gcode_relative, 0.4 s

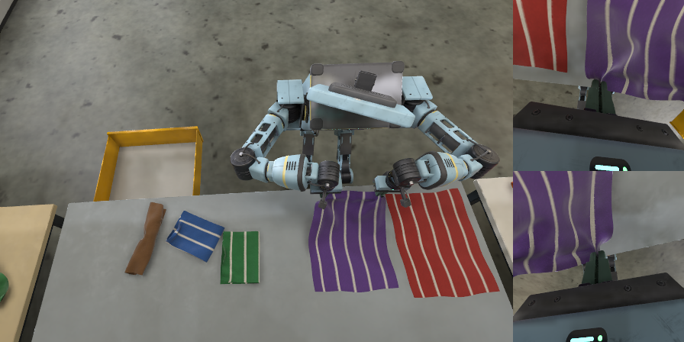R 442 -122 941, -5 8 -100, -2 -100 -8, 2. L 439 97 943, -4 -8 -100, 0 -100 8, 2. Base. Camera 863 -330 2000, -45 -5 -89, -1 100 -5

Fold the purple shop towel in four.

T1 G91 G1 X11.2 Y-8.3 Z66.5 A3.5 B2.4 C0.1 S0.0
T2 G91 G1 X11.2 Y-6.5 Z64.4 A-2.9 B2.8 C-0.6 S0.3
